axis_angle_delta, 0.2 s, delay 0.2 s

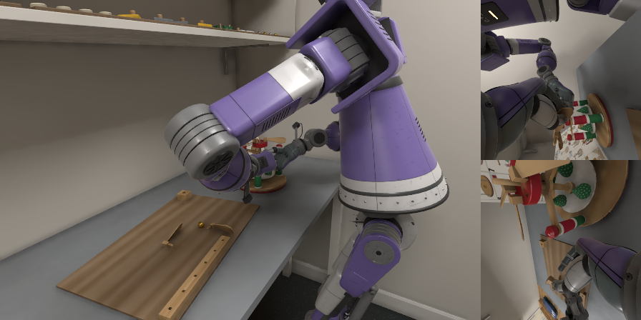R 330 -45 174, 46 87 17, 44 -6 -90, 11, tips 15 28 124, 15 65 125, 6 43 74, -10 40 66. L 299 22 162, 65 -63 -43, 60 77 -22, 0, tips 15 -39 124, 23 -53 125, 6 -52 125, -10 -43 56. Base. Camera -139 780 501, 53 -78 -33, -84 -55 -4

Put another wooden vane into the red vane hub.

right position: 1.3 2.2 0.2; rotation: 0.14 0.35 0.93 3.5; gripper: 1.1; thumb: 0.0 0.0 0.0; index: -0.1 0.0 0.0; middle: 0.0 0.0 0.0; ring: 0.0 0.0 0.0
left position: 0.0 0.0 0.0; thumb: 0.0 -0.9 -0.3; index: -0.1 0.5 -0.2; middle: -0.1 0.5 -0.3; ring: 0.0 0.0 0.0
base: 0.0 0.0 0.0
